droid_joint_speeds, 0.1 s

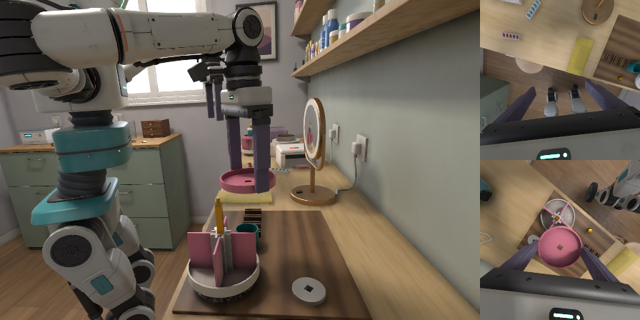R joints 102 86 -95 101 -88 97 12, 386 -485 206, 0 0 -100, -7 100 0, 108. L joints 124 6 -110 83 -54 81 -112, 440 -12 291, 0 0 -100, 0 -100 0, 128. Torso joints 376. Base. Camera 228 -921 361, 30 92 -25, 94 -33 -5

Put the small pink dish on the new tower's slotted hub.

[0.07, 0.55, 0.21, 0.33, 0.03, 0.28, -0.25, 0.20, 0.00, -0.01, 0.00, -0.02, 0.00, 0.01, 0.00, 0.00, 0.000, 0.000, 0.000, 0.00]
